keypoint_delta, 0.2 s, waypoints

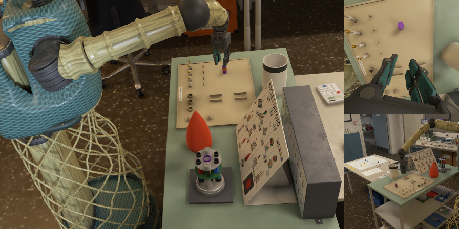R 82 1187 1667, -1 100 -2, 89 0 -46, 31. Base. Camera 1349, -9 67 74, 99 13 0

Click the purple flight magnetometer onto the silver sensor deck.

R509519552502501502502500502 B500500500
